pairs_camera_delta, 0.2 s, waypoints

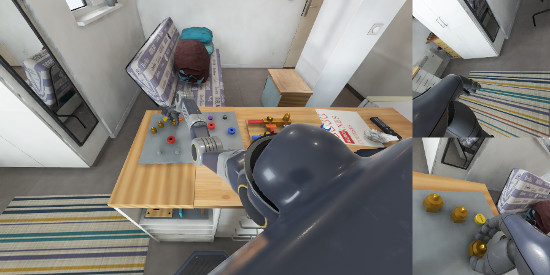R -183 -90 909, 0 67 74, -69 -54 49, 28, tips 15 25 124, 24 68 125, 6 68 125, -10 40 66, -22 39 59. L -508 351 335, 0 67 74, 71 53 -47, 96, tips 15 12 123, 21 -106 124, 4 -106 125, -13 -107 122, -28 -104 102. Base. Head -45 48. Camera 1550, 0 -67 -74

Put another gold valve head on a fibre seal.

R: position x=+0 y=+2 z=+2 grip=+1 thumb thumb_x=+0 thumb_y=+0 thumb_z=+0 index index_x=+0 index_y=-1 index_z=+0 middle middle_x=+0 middle_y=-1 middle_z=+0 ring ring_x=+0 ring_y=+0 ring_z=-1 little little_x=+1 little_y=+0 little_z=+0 | L: position x=+0 y=+0 z=+0 | base forward=+0 left=+0 turn_left=+0.0
